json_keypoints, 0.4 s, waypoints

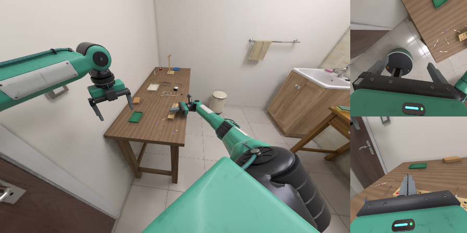R 696 -459 66, 40 92 -2, 92 -40 0, 1. L 570 -95 308, 0 0 -100, 0 -100 0, 110. Camera 122 -54 610, 60 -46 -65, -61 -79 0
{"right": {"points": [648.8, -569.3, 68.2, 686.7, -454.9, 65.8, 706.2, -463.3, 65.8]}, "left": {"points": [570.2, -95.5, 428.0, 570.0, -160.3, 307.9, 569.9, -30.3, 308.1]}}

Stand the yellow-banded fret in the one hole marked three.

{"right": {"points": [647.5, -571.5, 68.0, 686.1, -457.5, 65.1, 704.5, -465.5, 65.1]}, "left": {"points": [570.2, -95.4, 427.9, 570.1, -160.3, 307.9, 569.9, -30.3, 308.0]}}
